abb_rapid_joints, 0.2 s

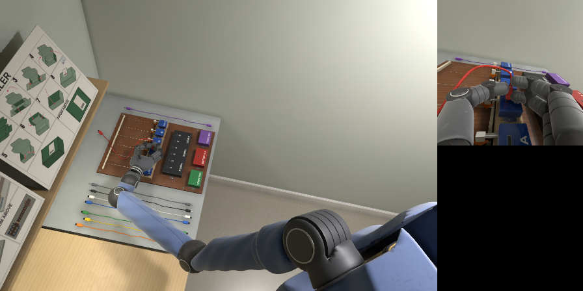R joints 23 17 67 59 67 4 82, 234 -1060 78, -67 -71 -22, -74 65 15, 1, tips 0 -13 159, 15 10 160, -15 10 160. Torso joints 933. Base. Camera 505 -137 1557, -32 -45 -83, -90 42 12
MoveAbsJ [22.6,16.7,66.9,58.6,66.9,3.5,82.3], vmax, fine, tool0;
g_MoveTo 0.5;
Set_thumb [0.0,-12.9,159.2];
Set_index [15.2,9.9,159.8];
Set_middle [-15.2,10.3,160.5];
Set_torso [933.3];
Set_base [0.0,0.0,0.0];

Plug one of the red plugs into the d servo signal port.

MoveAbsJ [23.1,16.2,67.6,59.8,66.6,1.9,82.3], vmax, fine, tool0;
g_MoveTo 0.0;
Set_thumb [0.0,2.1,149.0];
Set_index [15.2,-2.1,153.5];
Set_middle [-15.2,-2.1,153.4];
Set_base [0.1,0.2,0.0];
